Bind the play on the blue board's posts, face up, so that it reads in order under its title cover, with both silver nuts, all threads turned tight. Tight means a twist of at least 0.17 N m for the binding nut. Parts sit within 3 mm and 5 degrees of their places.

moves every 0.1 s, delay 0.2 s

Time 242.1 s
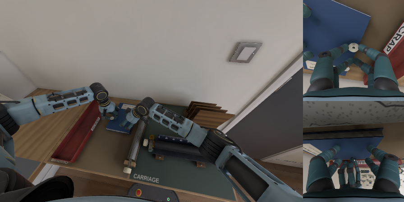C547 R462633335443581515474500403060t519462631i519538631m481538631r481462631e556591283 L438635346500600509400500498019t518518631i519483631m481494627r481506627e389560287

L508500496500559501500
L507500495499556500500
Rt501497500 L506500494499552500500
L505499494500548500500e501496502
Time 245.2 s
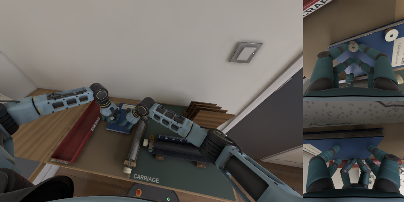C547 R462634335443581515474500403060t519462631i519538631m481538631r481462631e556591283 L442635339507600496552500586022t519519631i519481632m481493627r481507627e389560287

Lt500503500i500497500m500488503r500512503
Li500499500m500489503r500511503
Lm500493502r500507502
Lm500495501r500505501
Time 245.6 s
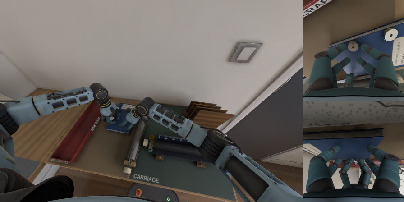C547 R462634335443581515474500403060t519462631i519538631m481538631r481462631e556591283 L442635340507600497552499586032t519524631i519476631m481483629r481517629e389560287

L501500500499498500500
L501500501500488500500
L502500503500475500500
Ri500507501 L502500506500456500500e500499500
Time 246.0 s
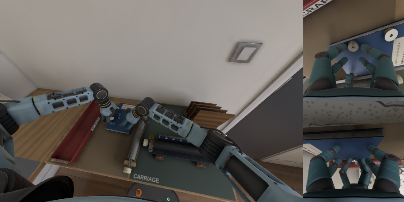C547 R462634335443581515474500403060t519462631i519538631m481538631r481462631e556591283 L442635340507600496551500586031t519524631i519476631m481477631r481523631e389560287

L502500509500441500500e501497502
L500500511500432500500
L498500511501429500500
L496499510501428500500
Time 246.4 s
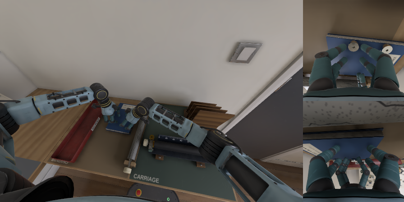C547 R462634335443581515475500403060t519462631i519538631m481538631r481462631e556591283 L443635342508600500499500600031t519524631i519476631m481477631r481523631e389560287

L494500508500428500500
L493500506500428499500
L491500505500428499500
L490500503501428500500e500500500
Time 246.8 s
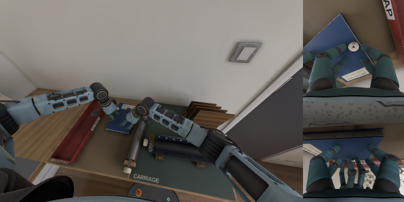C547 R462633335443581515475500403060t519462631i519538631m481538631r481462631e556591283 L441635345505600507423499563031t519524631i519476631m481477631r481523631e389560287

L490500501500430500500e501500501
L492500500500440500500e501500501
L494500498500454500500e500500500
L497500499501472500500
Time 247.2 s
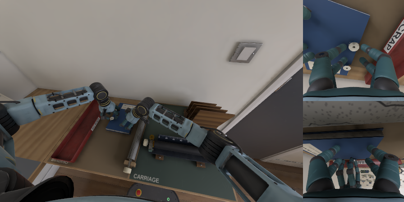C547 R462634335443581515475500403060t519462631i519538631m481538631r481462631e556591283 L437635346498600508401500483031t519524631i519476631m481477631r481523631e389561287

hold
Rt500495500 L500500500500496500500
hold
Ri500506501 L500500500
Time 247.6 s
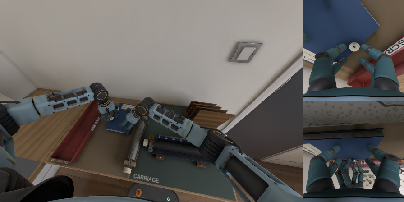C547 R462634335443581515475500403060t519462631i519538631m481538631r481462631e556591283 L436635346496600508412500452031t519524631i519476631m481477631r481523631e389561287

Rt501496500
hold
hold
L500501500
Rt501497500
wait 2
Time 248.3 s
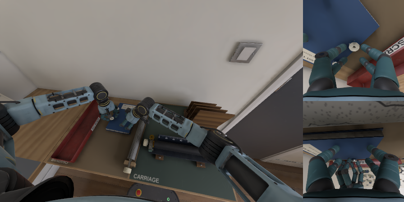C547 R462634335443581515475500403061t518461631i519538631m481538631r481462631e556591283 L436635346496600508412500452031t519524631i519476631m481477631r481523631e389561287

Lt500494500i500507499m500505500r500495500
L500501499t500488500i500513499m500511500r500489500
Rt501498500i500506500 Lt500488500i500512500m500511500
Lt500499499i500502499m500502499r500498499
Lt500491495i500516492m500512494r500488494
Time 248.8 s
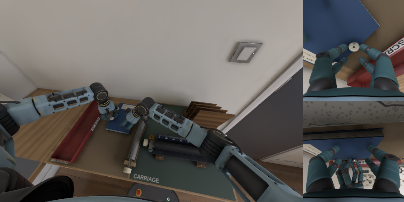C547 R462634335443581515475499403061t518461631i519538631m481538631r481462631e556591283 L436635346496600508412500452022t519519631i519481631m481480631r481520631e389561287

Rt501498501i500505501 L501501500t500482490i500530483m500523486r500477486
Lt500478489i500534480m500528483r500472483
Lt500476488i500535479m500522486r500478486
Ri500504501 Li500535479
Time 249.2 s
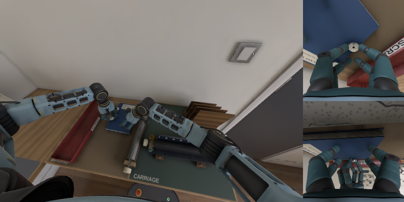C547 R462634335443581515475500403061t518462631i519539631m481538631r481462631e556591283 L436635346496600508412500452019t518518630i519483630m481493626r481507626e389561286

Rt502497501 L501499500500502500500t500476489r500479488
L502499501500512500500
L504499501500524500500
Ri500503501 L505500502500532500500
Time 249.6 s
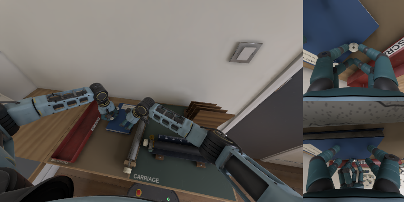C547 R462634335443581515475500403061t519462631i519539631m481538631r481462631e556591283 L436635346496600508411500453018t518517630i519483630m481495626r481505626e389561286

L506500501500536500500
L506499501500536501500
L506499500499536501500
Ri500502501 L506500499499536501500
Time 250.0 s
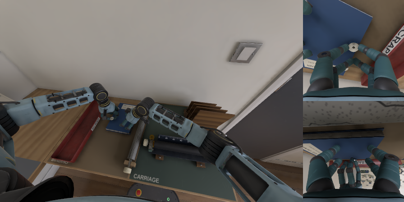C547 R462634335443581515475501403061t519462632i519539631m481538631r481462631e556591283 L438635346499600509401500489018t519517630i519483630m481495626r481505626e389561286

Rt501497500 L506500499499534500500
L504499499500524500500
L502499499500513500500
Rt501498500
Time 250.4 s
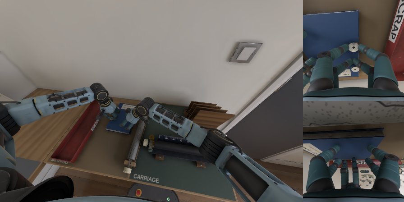C547 R462634335443581515475500403061t519462631i519539631m481538631r481462631e556591283 L439636346502600508405499531018t519517630i519483630m481495626r481505626e389561287

Ri500502501
hold
Ri500501501 L501499500500502500500
L502499499500513500500e501496502
L504500498500527500500
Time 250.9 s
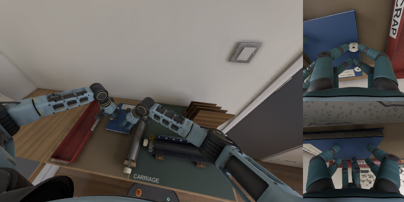C547 R462634335443581515475500403061t519462631i519539631m481538631r481462631e556591283 L440635346503600508407499538017t519517630i519483630m481495626r481505626e389561286

L505499497500536500500
L505499496500538500500
L503499497500527500500
Ri500500501
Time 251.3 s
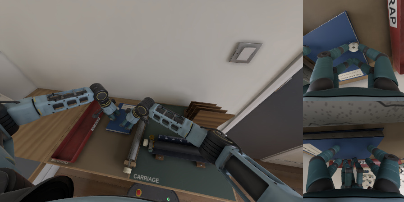C547 R462634335443581515475500403061t519462631i519539631m481538631r481462631e556591283 L441636345505600507423499564017t519517630i519483630m481495626r481505626e389560287

hold
hold
hold
L502500498500514501500
Rt501499500 L503500496500528501500
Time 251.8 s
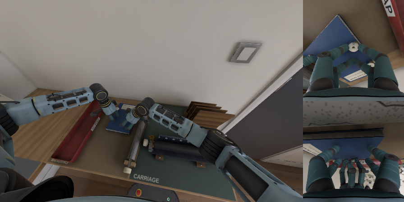C547 R462634335443581515475500403061t519462631i519539631m481538631r481462631e556591283 L442636345506600506435499576017t519517630i519483630m481495626r481505626e389560286

L503500495499538501500
L502499495499538500500
L502499496500527500500
Ri500499501 L501499498500515500500
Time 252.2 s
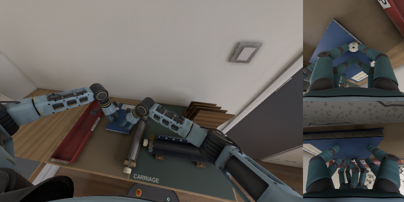C547 R462634335443581515475500403061t519461631i519539631m481538631r481462631e556591283 L442636344507600504457499590017t519517630i519483630m481495626r481505626e389560287

Rt501499501
hold
Li501536479
hold
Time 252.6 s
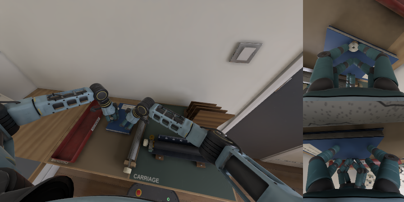C547 R462634335443581515475500403061t519461631i519539631m481538631r481462631e556591283 L443636343508600502479500598017t520517630i519483630m481495626r481505626e389561287

Rt501500500
Lt499477490i501536478
hold
Ri500498500
hold
Rt501500501 Li501536478
Li501536478
Ri500498501 Li501537478
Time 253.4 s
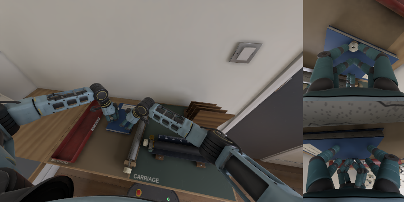C547 R462634335443581515475500403061t519462631i519539631m481538631r481462631e556591283 L443636343508600502479500598018t520517630i519483630m481495626r481505626e389561287

L501499499500508500500i502537478
L501499497500521500500i502537478
Ri500497501 L501499495500533500500i502536478
L500499494500539501500i502537478e501497502
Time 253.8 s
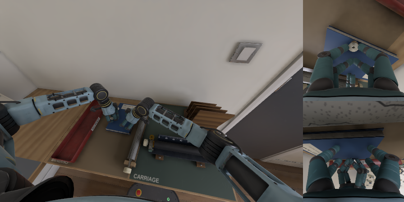C547 R462634335443581516474501403061t519462631i519539631m481538631r481462631e556591283 L443636343508600502480500598018t520517630i519483630m481495626r481505626e389561287

Rt501500500 L500499495500533501500i502537478e501496502
L500499497500521500500i502537478
L500499499500509500500i502537477
Ri500496501 Li502537477
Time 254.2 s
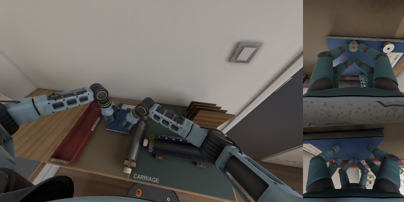C547 R462634335443581515474500403061t519462631i519539631m481538631r481462631e556591283 L443636341508600499520500598017t520517630i519483631m481495626r481505626e389560287

Li502537477
Rt501501501 Li502537477
Lt499488495i501520491m500511494r500489494
Lt500501500i500501500m500499500r500499500
Lt500502500i500498500m500498500r500502500
Ri500496501 Lt500504500i500496500m500496500r500504500
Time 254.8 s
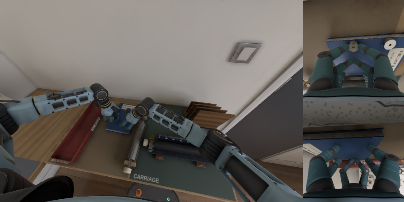C547 R462634335443581515475500403061t519462631i519539631m481538631r481462631e556591283 L443636340508600498527500596018t519517630i519483631m481494626r481505626e389560287

Lt500505500i500495499m500492501r500510501
Lt499505500i500495500m500489503r500513503
Lt499502501i500498500m500489504r500512504
Rt501501500i500495501 Lm500491503r500509503
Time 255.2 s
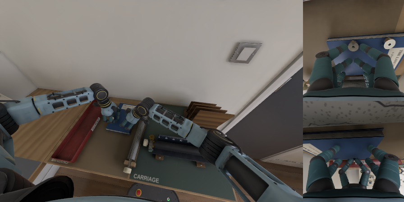C547 R462634335443581515474500403061t519462631i519539631m481538631r481462631e556591283 L443635340508600498528500596028t520522630i519478631m481488627r481511627e389560287

Lm500494502r500506502
hold
Rt501502500
Ri500495500
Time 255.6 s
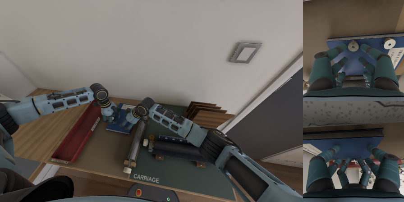C547 R462634335443581515475500403061t519461631i519538631m481538631r481462631e556591283 L443635340508600498528500596030t519523631i519477631m481478631r481522631e389560287

L501500501500494500500r500501500
L501500503500483500500
L501500505500468500500
L500500508500452500500m500499500
L499500509500441500500
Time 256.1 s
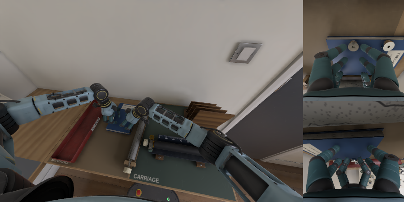C547 R462634335443581515475500403061t519461631i519539631m481538631r481462631e556591283 L443635341508600499517500599030t519523631i519477631m481477631r481523631e389560287

L498500509500436500500
L496500508501434500500e500500500
Rt501503500 L494500507501434500500e500497501
L492500507501434500500e500497501
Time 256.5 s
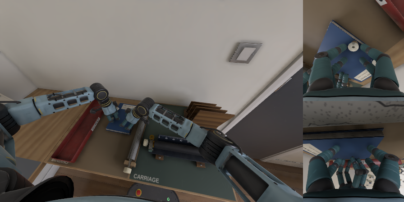C547 R462634335443581515475500403061t519461631i519539631m481538631r481462631e556591283 L442635344507600504450500586030t519523631i519477631m481477631r481523631e389561287

L491500505500434500500e500501500
Ri500494501 L492500503500440500500e500501500
L493500501500450500500
L496500500501466500500
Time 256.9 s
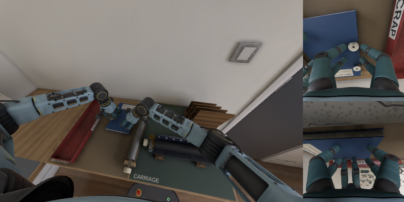C547 R462634335443581515475500403061t519462631i519539631m481538631r481462631e556591283 L439635346501600508403499524030t519523631i519477631m481476631r481523631e389560287

L498500500500482500500
L499500500500493500500
L500500500
Ri500493500
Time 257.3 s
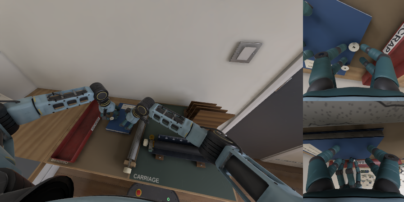C547 R462633335443581515475500403061t519462631i519539631m481538631r481462631e556591283 L437635346498600509401499485030t519523631i519477631m481476631r481523631e389560287

hold
Lt500488499i500511500m500511500r500489500
hold
Rt501504501 Lt500494500i500511500m500511500r500489500
L501501500t500494497i500508496m500506497r500494497
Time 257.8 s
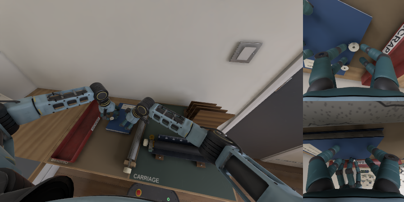C547 R462633335443581515475500403061t519461631i519539631m481538631r481462631e556591283 L437635346498600509401499485027t519521631i519478631m481478631r481522631e389560287

Lt500485493i500522489m500517491r500483491
Lt500476487i500533480m500526482r500474482
Lm500523485
Ri500492501 Lt500474487i500536479m500522486r500478486
